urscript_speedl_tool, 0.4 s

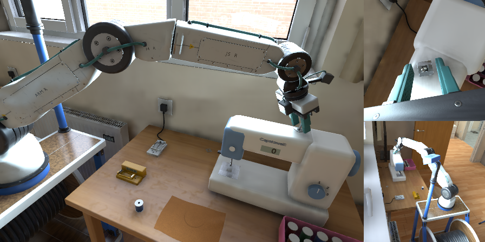R 377 312 553, 47 87 12, 25 0 -97, 36. Camera 611, 2 49 87, 100 -4 0

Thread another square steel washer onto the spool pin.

speedl(in_tool([0.018, -0.087, -0.083, 0.00, 0.00, 0.00]), a=5)
rq_move(171)
